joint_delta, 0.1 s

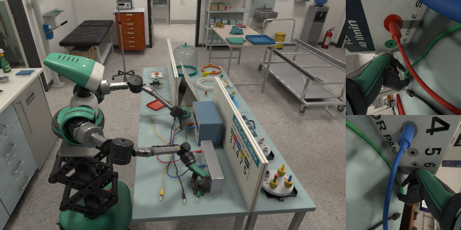R joints 108 54 -120 81 43 -77 50, 592 -495 13, -27 -63 -73, 92 -39 0, 11, tips 14 28 124, 15 66 125, 7 43 74, -10 40 66, -21 39 60. L joints 104 7 -118 60 55 -87 56, 657 164 13, -13 68 -72, -98 -19 0, 13, tips 15 -27 124, 15 -66 125, 7 -43 75, -10 -41 66, -22 -39 59. Torso joints 210. Base. Camera 317 -1242 953, 16 83 -53, 98 -19 1

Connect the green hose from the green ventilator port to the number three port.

R498499499498500502500502t501498500i500501500m500500500r500500499l499500500 L499499500497500501499501t500500500i500500500m500500499r500500499l500500500 B500500500
